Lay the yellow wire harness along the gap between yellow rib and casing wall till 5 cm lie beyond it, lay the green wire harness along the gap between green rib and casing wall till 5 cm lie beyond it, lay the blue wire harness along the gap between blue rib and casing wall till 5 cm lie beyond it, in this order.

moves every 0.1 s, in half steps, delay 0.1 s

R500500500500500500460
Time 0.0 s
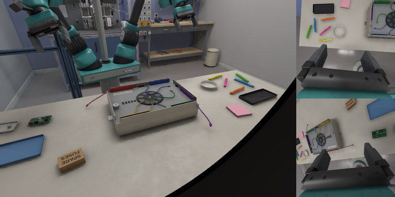C532 R421531394537583459408530476094 L562527484530579447405517472094

R506504497500500502460
R515512493503502506460
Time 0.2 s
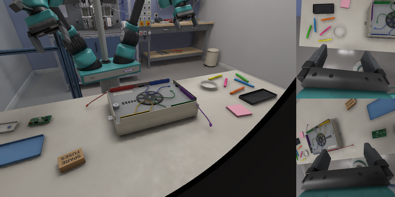C532 R421531394537583459408530476088 L562527484530579447405517472094

R524520487503504507460
R531524482504506511460
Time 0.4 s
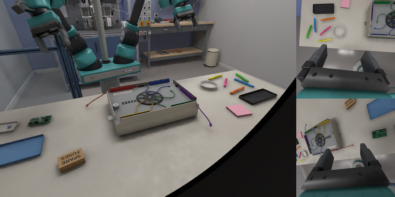C532 R423533393535585460407528477070 L562527484530579447405517472094

R537530479505506513462
R543532478503508514500
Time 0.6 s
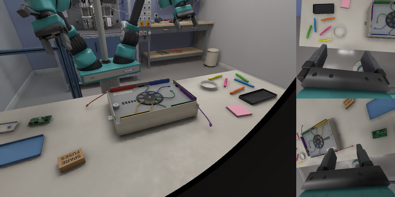C532 R427536391530587461405523480052 L562527484530579447405517472094

R548536476501510516500
R554538475499510516500
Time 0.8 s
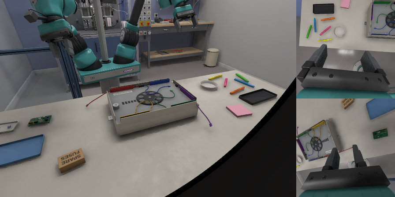C532 R431540389524589461403518483034 L562527484530579447405517472094

R560540474497510517500
R566540475493512518500
